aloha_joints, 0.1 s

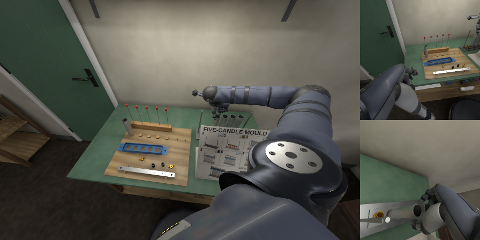R joints 68 81 -83 112 49 -99 104, 404 -518 189, -20 -5 -98, 24 -97 0, 25, tips 15 19 124, 15 74 125, 7 44 73, -10 42 63, -22 40 56. L joints 2 65 21 111 107 -86 1, 401 341 332, -25 -43 -87, -87 50 0, 72, tips 15 12 123, 16 -105 124, 6 -43 74, -10 -40 66, -22 -39 60. Torso joints 759. Base. Head -35 47. Camera 116 -46 691, 56 -39 -73, -57 -82 0
[0.030, 1.143, 0.371, 1.940, 1.865, -1.507, 0.011, 0.75, 0.015, 0.012, 0.123, 0.016, -0.105, 0.124, 0.006, -0.043, 0.074, -0.010, -0.040, 0.066, -0.022, -0.039, 0.060, 1.179, 1.421, -1.451, 1.947, 0.851, -1.721, 1.818, 0.27, 0.015, 0.019, 0.124, 0.015, 0.074, 0.125, 0.007, 0.044, 0.073, -0.010, 0.042, 0.063, -0.022, 0.040, 0.056, 0.759, 0.000, 0.000, 0.000, -0.609, 0.820]

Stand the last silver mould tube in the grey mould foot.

[0.032, 1.144, 0.366, 1.938, 1.865, -1.506, 0.010, 0.75, 0.015, 0.012, 0.123, 0.016, -0.106, 0.124, 0.006, -0.043, 0.074, -0.010, -0.040, 0.066, -0.022, -0.039, 0.060, 1.226, 1.385, -1.410, 1.988, 0.851, -1.770, 1.725, 0.27, 0.015, 0.018, 0.124, 0.016, 0.074, 0.125, 0.007, 0.044, 0.073, -0.010, 0.041, 0.064, -0.021, 0.040, 0.058, 0.759, 0.000, 0.000, 0.000, -0.608, 0.820]
